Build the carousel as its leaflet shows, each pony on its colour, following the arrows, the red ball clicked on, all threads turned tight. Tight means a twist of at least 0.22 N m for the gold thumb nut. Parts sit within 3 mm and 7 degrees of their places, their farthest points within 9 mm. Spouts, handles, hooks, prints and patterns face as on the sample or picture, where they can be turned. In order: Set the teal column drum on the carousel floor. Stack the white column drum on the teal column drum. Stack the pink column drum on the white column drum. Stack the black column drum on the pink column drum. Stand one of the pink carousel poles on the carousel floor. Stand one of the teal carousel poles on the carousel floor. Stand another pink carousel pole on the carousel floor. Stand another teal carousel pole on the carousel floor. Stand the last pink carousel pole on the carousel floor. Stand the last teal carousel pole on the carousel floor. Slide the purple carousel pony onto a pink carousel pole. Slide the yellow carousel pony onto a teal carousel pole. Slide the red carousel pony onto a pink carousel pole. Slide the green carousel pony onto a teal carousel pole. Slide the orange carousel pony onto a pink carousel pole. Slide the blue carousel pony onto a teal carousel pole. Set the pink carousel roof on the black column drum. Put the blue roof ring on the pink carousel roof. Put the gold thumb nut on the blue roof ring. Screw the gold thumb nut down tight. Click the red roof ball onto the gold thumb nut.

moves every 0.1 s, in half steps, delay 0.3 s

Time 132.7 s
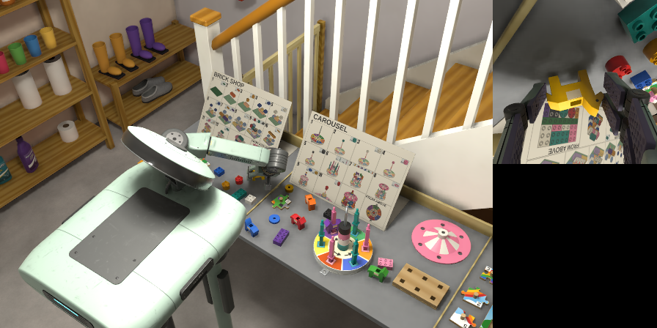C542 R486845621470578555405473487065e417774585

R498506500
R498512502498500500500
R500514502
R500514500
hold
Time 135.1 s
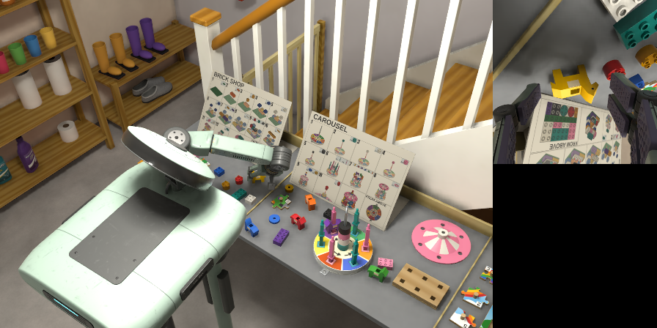C542 R488842616467581549406474480078e421773586

R503492493492464489500
R503492493492464489500e506516507
R503490495492464489500
R501492496493464487500
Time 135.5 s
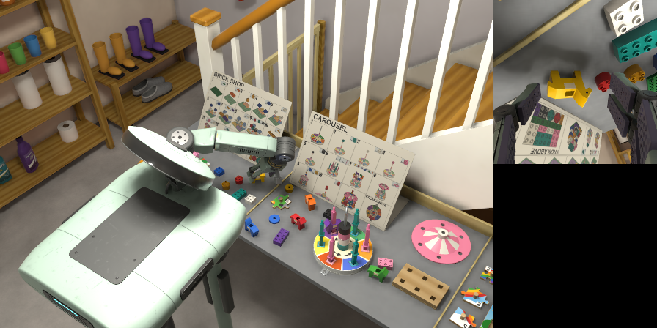C542 R489840615462587532413478456078e423774587

R501492496495464487500
R501490496495464487500
R502490500495466487500
R498492502495466487500
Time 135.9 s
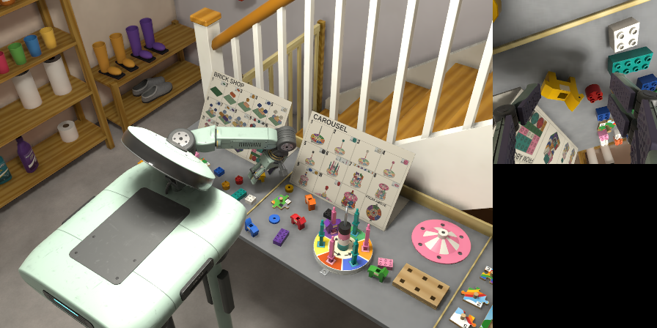C542 R489838613463591518426483435078e423777588

R497494505495466487500
R497494507497466486500
R497496507499466486500
R497496507500466488500
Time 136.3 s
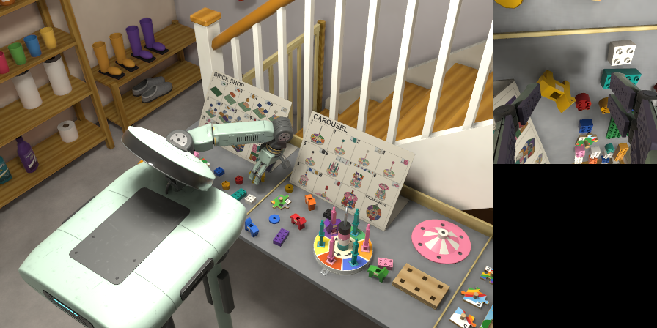C542 R489836614469595506443487419078e421778587

R498496509502466487500
R498496509501466485500
R498498509501466485500
R496498509503466487500
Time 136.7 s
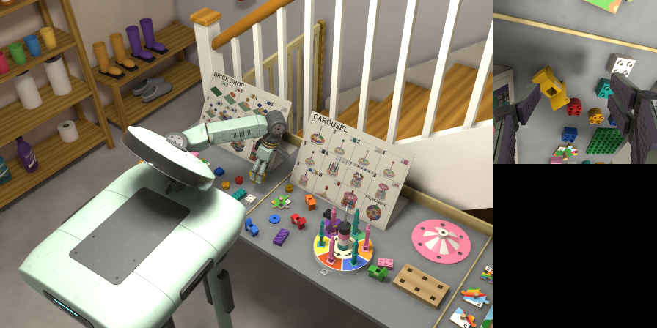C542 R489836615477597500461490409078e417779586

R498498509503466487500
R498496509505468487500
R498498511505466485500
R496498509505468487500
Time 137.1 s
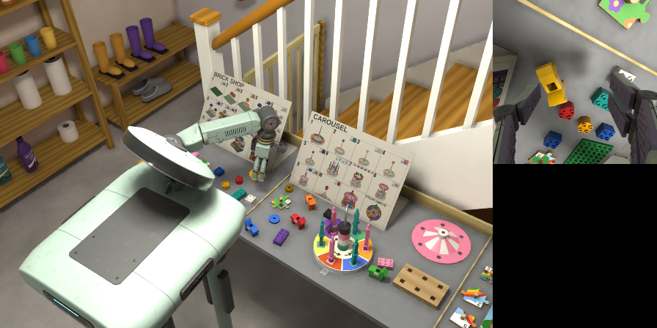C542 R488835617487599497484495401078e412780585

R494498511504474491464
R490498520505482493500
R488500531503488495500
R488508529
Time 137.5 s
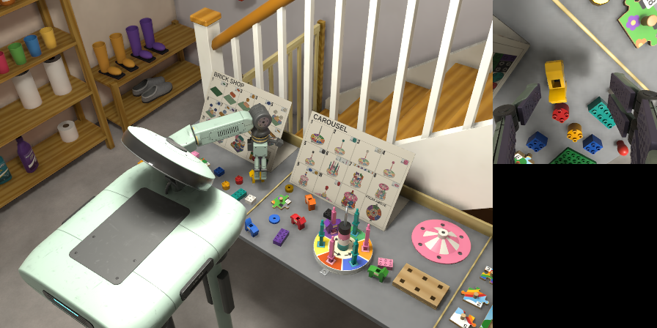C542 R488834619497600499507499400078e407781583

R490516520
R496514509
hold
hold
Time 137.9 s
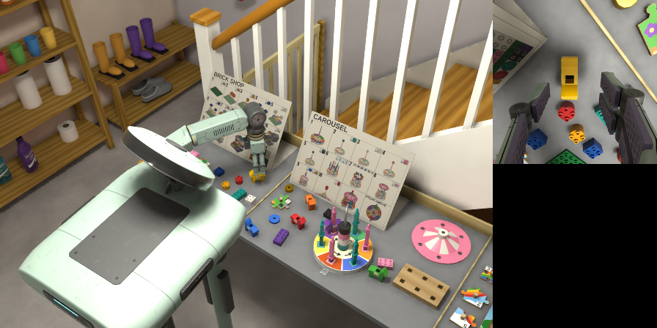C542 R485835624500600500514500401049e406782582

hold
R498510500
R498522502
R500538502
